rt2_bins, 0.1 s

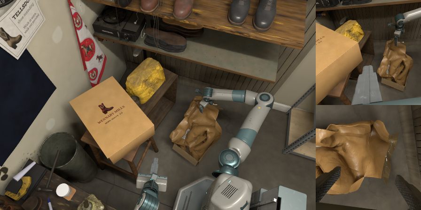R 253 -727 480, -10 -25 -96, -40 -87 27, 128. L 425 -83 897, 18 -79 -58, -98 -22 -1, 0. Camera 290 192 2000, 18 -46 -87, -94 -34 -2

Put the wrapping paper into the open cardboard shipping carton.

0 126 123 124 129 128 126 0 128 128 128 128 128 128 255
